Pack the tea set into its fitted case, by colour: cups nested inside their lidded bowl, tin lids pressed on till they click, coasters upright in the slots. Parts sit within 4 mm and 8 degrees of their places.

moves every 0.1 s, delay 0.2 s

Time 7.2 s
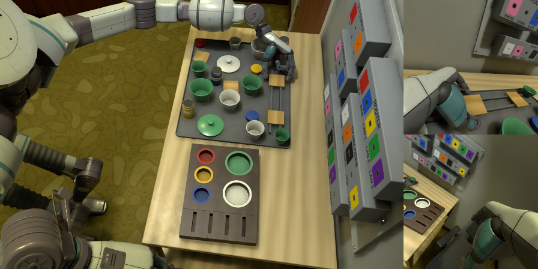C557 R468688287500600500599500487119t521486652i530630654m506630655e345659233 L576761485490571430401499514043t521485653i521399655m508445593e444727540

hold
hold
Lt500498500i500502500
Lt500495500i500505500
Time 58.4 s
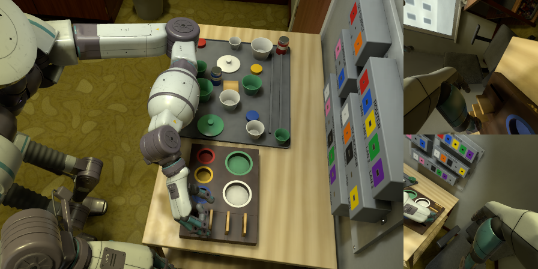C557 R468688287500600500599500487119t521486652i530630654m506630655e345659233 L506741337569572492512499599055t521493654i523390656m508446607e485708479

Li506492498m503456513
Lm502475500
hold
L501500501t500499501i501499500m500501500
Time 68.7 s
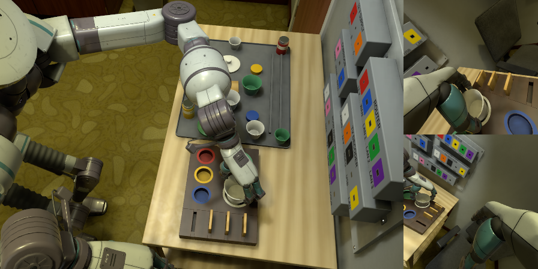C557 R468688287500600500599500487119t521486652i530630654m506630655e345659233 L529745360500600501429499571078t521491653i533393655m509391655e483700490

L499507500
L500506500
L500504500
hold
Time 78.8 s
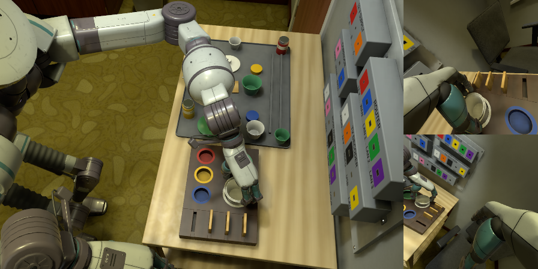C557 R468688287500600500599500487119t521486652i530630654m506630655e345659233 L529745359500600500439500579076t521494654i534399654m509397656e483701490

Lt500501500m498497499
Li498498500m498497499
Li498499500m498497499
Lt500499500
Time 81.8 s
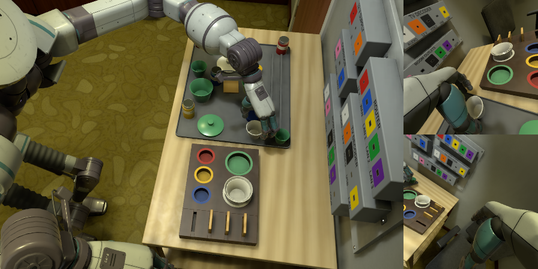C557 R468688287500600500599500487119t521486652i530630654m506630655e345659233 L548749420500600500439500579084t521494653i534390654m509389654e462702529

L500509500t500495500i500506500m500505500
Lt500495500i500505500m500505500
Lt500495500i500505500m500505500
L500500500t500496500i500505500m500505500
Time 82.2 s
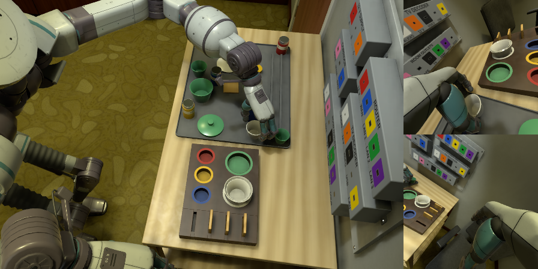C557 R468688287500600500599500487119t521486652i530630654m506630655e345659233 L548753420500600500439499579073t521489653i534396654m509394654e462704528

Lt500496500i500505500m500505500
Lt500496500i500505500m500505500
Lt500496500i500505500m500505500
Lt500501500i500505500m500501500
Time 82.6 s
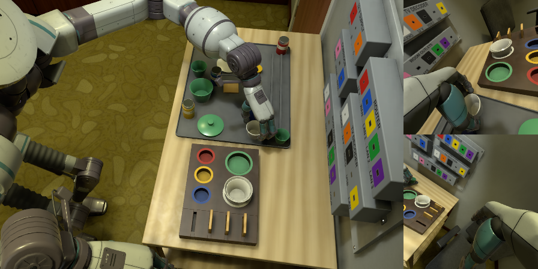C557 R468688287500600500599500487119t521486652i530630654m506630655e345659233 L548753419500600500439500579062t521484653i533402654m509400654e462704528

Li500499500
Lt500496500i500501500m500502500
Lt500491500i500501500m500504499
Lt501489499i500504499m500505499
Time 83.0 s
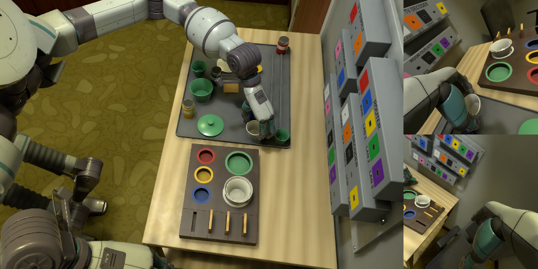C557 R468688287500600500599500487119t521486652i530630654m506630655e345659233 L548753419500600500439499579059t521484653i534405655m509403655e462704528

hold
L500499500t500490499i500505500m500506499
L500494500
L500487499i499505500
L499477496
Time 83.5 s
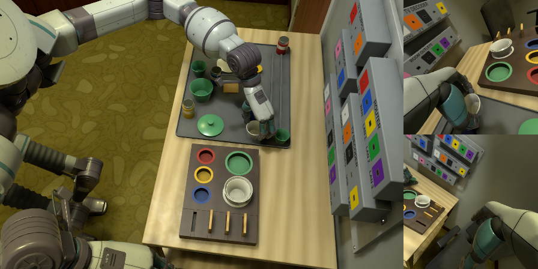C557 R468688287500600500599500487119t521486652i530630654m506630655e345659233 L548753420500600500439499579056t522481653i534406654m509403655e462704528

L498470492e505485496
L494467482500498500500
L490469471500497500500
L488475462501498500500
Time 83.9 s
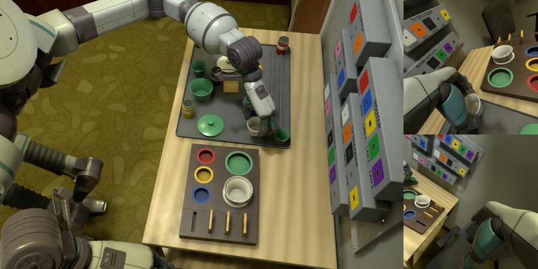C557 R468688288500600500599500487119t521486652i530630654m506630655e345659233 L548746418500600500439500579056t521481653i534406655m509404655e463700528

L487483456501498500500e517489477
L485490453500497500500e518491474
L484495452500497500500e518494472
L484498452500498500500e518496469
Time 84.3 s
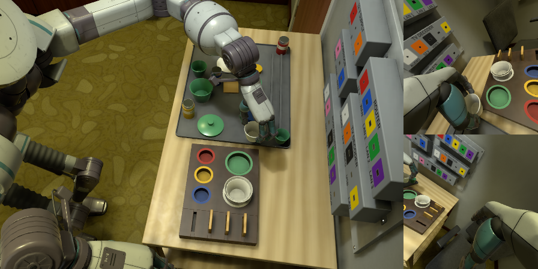C557 R468688288500600500599500487119t521486652i530630654m506630655e345658233 L543734405500600501437499577056t521481653i533406655m509404655e469695519

L484499452500498500500e517497468
L484500452499497500500e516498468
L484502453499497500500e516498465
L486505457500498500500e514500466
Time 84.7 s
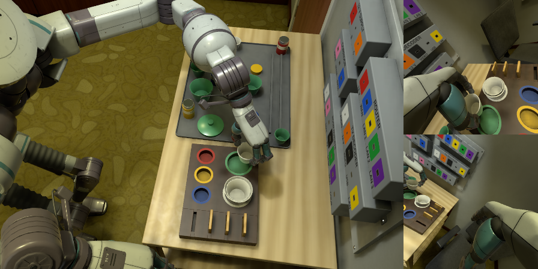C557 R468688288500600500599500487119t521486652i530630654m506630655e345658233 L535732381499600501433499574056t521481653i533406655m509404655e477693506

L489509464500498499500e510503473
L493519478e506509482
L497526491e502513493
L500525499e499513501
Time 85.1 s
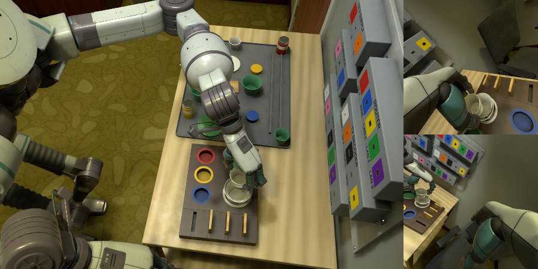C557 R468688287500600500599500487119t521486652i530630654m506630655e345658233 L530733364499600501431499572056t521481653i533406655m509404655e483693492

L500519500
L500510500
hold
hold
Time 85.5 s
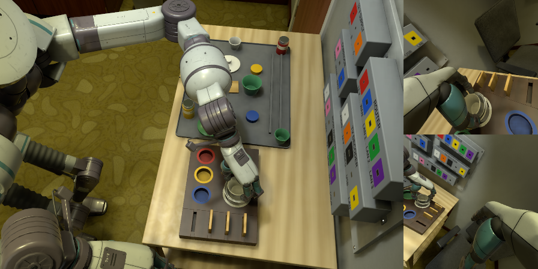C557 R468688288500600500599500487119t521486652i530630654m506630655e345658233 L529743360500600501430499571056t521481653i533406655m509404655e483698490

hold
Lt498508499i500494500m500495500
Lt498509500m501495501
Lt498509499m501494501
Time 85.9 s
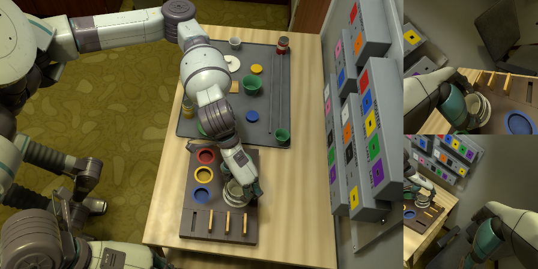C557 R468688287500600500599500487119t521486652i530630654m506630655e345659233 L528745360500600500430500571056t521481653i533406655m509404655e483698490

Lt499507499i499494500m500495500
Lt499503500i498494500m498496499
Lm498497499
Lt500499501i498497500m498497500
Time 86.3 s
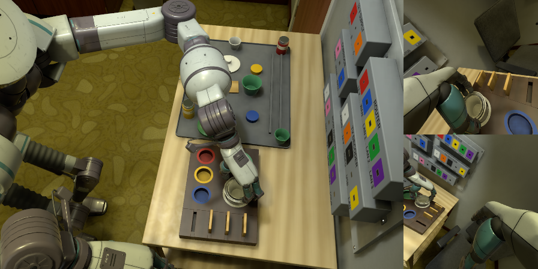C557 R468688287500600500599500487119t521486652i530630654m506630655e345659233 L528745360500600500430500571073t519491652i533399655m510397655e483698490

Li498499500m498498500
hold
hold
hold
L500493503t502500500i504498500m503500500
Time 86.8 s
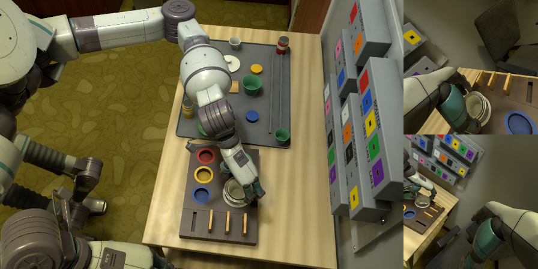C557 R468688287500600500599500487119t521486652i530630654m506630655e345658233 L529745360500600500430500571076t519491653i530395655m506393655e483698490

L500486508500499501500t502496500i504500500m503502500
L501487522t502499500i503500500m502501500
L501492537500499500500t501498500e488495532
L502496549t501495500i500503500m500503500e482496543
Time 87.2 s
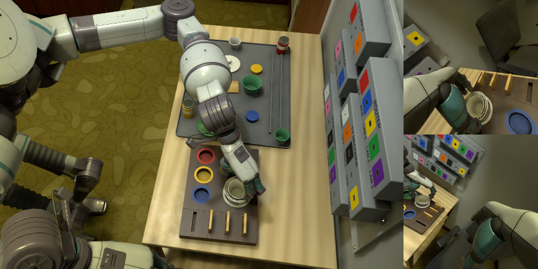C557 R468688287500600501599500487119t521486652i530630654m506630655e345659233 L529742361499600500430499571076t520490653i533394655m508394655e483697492

L503498554500499500500t500499500i500499500m500501500e479499544
L502500556i500501500e476501544
L502500555500499501500e474500543
L503501555500498501500e473500541
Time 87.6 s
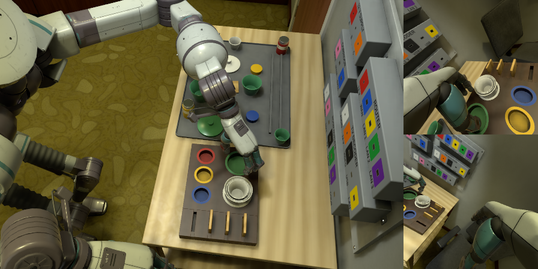C557 R468688288500600501599500487119t521486652i530630654m506630655e345659233 L530740381500600500428500570070t522486653i534396655m509396655e476696509

L502502555t500501500e471500540
L502502556501499500500e470500537
L503501556501499500500e469499535
L503502555500498501500e469499532
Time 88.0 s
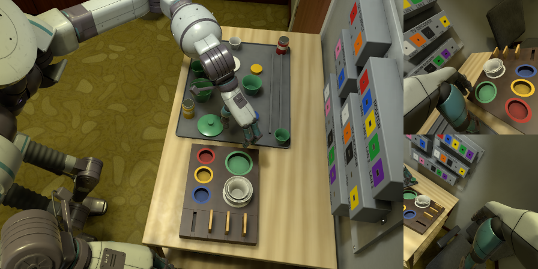C557 R468688287500600501599500487119t521486652i530630654m506630655e345659233 L531740408500600500427500568072t521488653i534395655m509396655e464696527

L503502555e468498531
L503502555500499500500
L502502556
L502501555500498500500
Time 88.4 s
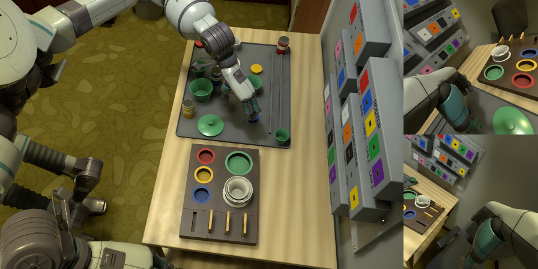C557 R468688287500600501599500487119t521486652i530630654m506630655e345659233 L532741433499600500426500567072t521488653i534395655m509396655e450696542

L503502555e468496522
L503502555501499501500
L503501556501499501500
L503502556500498500500
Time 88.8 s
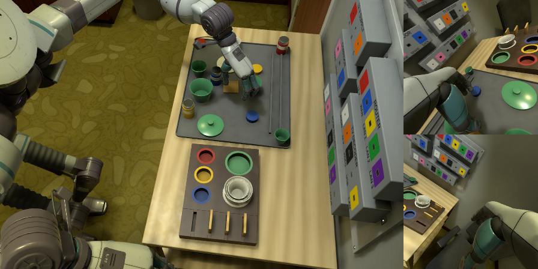C557 R468688288500600501599500487119t521486652i530630654m506630655e345659233 L533741458500600500424500566072t521488653i534395655m509396655e435696554

L503502556500498500500
L502502555
L502502555501499500500
L503502555501498500500e480494509
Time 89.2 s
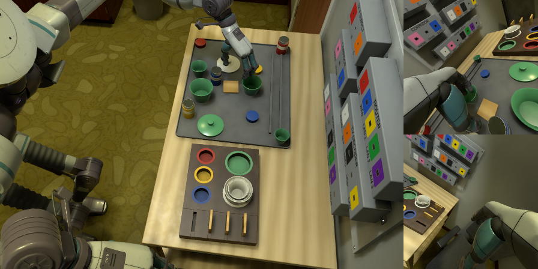C557 R468688288500600501599500487119t521486652i530630654m506630655e345659233 L535742482499600500423500564072t521488653i534395655m509396655e423695561

L503503555
L503504556500498500500
L503506555
L503508552
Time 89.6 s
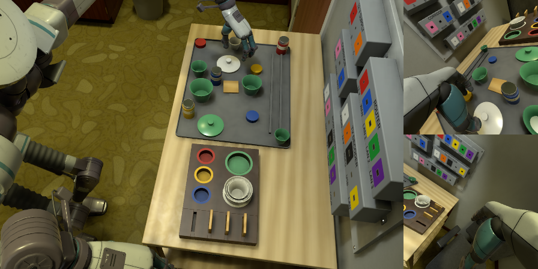C557 R468688287500600501599500487119t521486652i530630654m506630655e345659233 L536743507499600500422499563072t521488653i534395655m509396655e413693565

L502509545501499500500
L501513530
L501514515
L500509505
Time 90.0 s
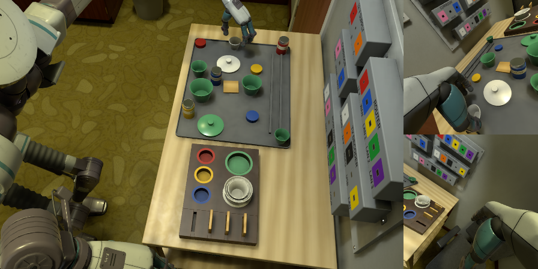C557 R468688288500600501599500487119t521486652i530630654m506630655e345659233 L537746526499600500421499561072t521488653i534395655m509396655e409694567

L500503501500499500500
hold
hold
L500505500t500496500i500503500m500504500
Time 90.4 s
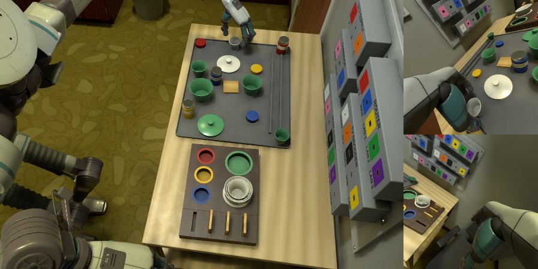C557 R468688287500600500599500487119t521486652i530630654m506630655e345659233 L537750530499600500420499561072t521488653i534395655m509396655e408694567

L499510500t500495500i500505500m500505500
L499511500t500495500m500505500
L500509500t500496500i500505500m500505500
Lt500496500i500505500m500505500
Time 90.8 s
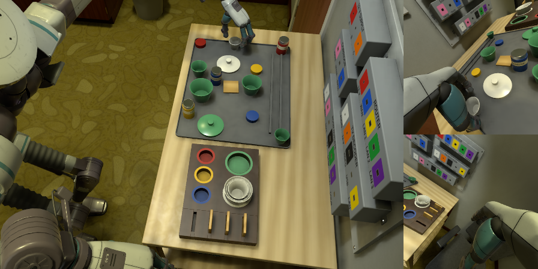C557 R468688287500600500599500487119t521486652i530630654m506630655e345659233 L537752530499600500420499560067t521486653i534398655m509398655e408694567

Lt500496500i500505500m500505500
Lt500496500i500505500m500505500
L500500500t500496500i500505500m500505500
Lt500496500i500505500m500505500
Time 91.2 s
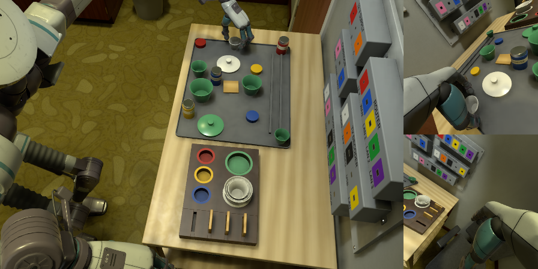C557 R468688287500600500599500487119t521486652i530630654m506630655e345659233 L537755530499600500420499561056t522481653i534404655m509404655e408695567

Lt500496500i500506500m500505500
Lt500501500i500506500m500501500
Li500506500
Li500506500
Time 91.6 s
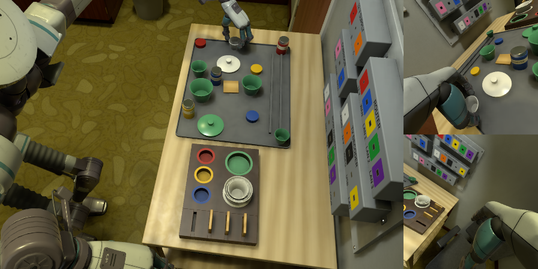C557 R468688287500600500599500487119t521486652i530630654m506630655e345659233 L537755530499600500420499560047t522477653i533410655m509409655e408695567

Lt500496500i500501500m500502500
Lt500491499i500500499m500504499
Lt501488499i500501499m500505499
L500499500i499503499
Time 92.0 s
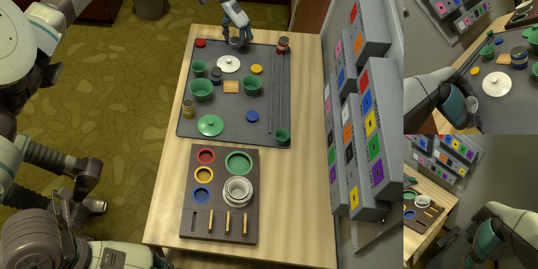C557 R468688287500600500599500487119t521486652i530630654m506630655e345659233 L537755530499600500420499560045t522478653i534415655m509410655e408695567

L500493500t500490498i499505499m500506498
L500485499m500507498
L500473495500501499500
L499464489t500490499
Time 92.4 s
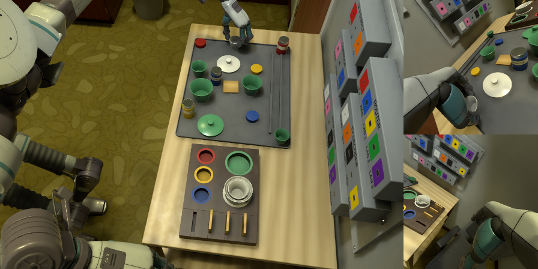C557 R468688288500600500599500487119t521486652i530630654m506630655e345659233 L537753530499600500420499560042t522476653i533415654m509411655e408695567

L499461477e505492499
L499463465500501501500e509493497
L499471455e512495496
L498480449500501500500
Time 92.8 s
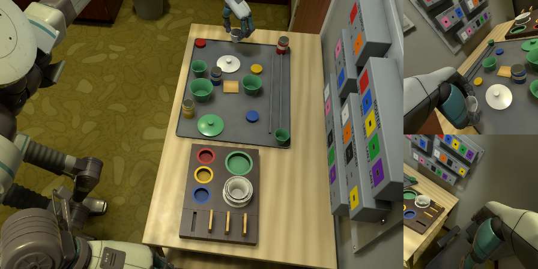C557 R468688288500600500599500487119t521486652i530630654m506630655e345658233 L536738523500600500421500561042t522476653i533416654m509411654e408693567

L497487446500502500500
L497492445
L498496445500501500500
L498498444500502500500
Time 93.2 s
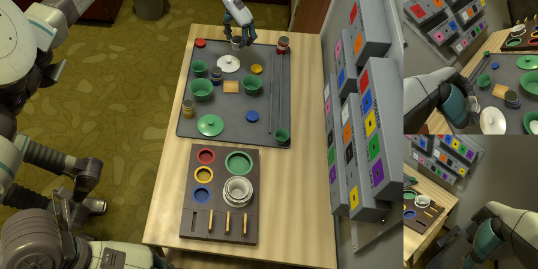C557 R468688287500600500599500487119t521486652i530630654m506630655e345658233 L535729500500600500422499563042t522476653i533416654m509411654e414691565

L497500444e523498489
L497500445499501500500
L497499445499501500500
L497500444
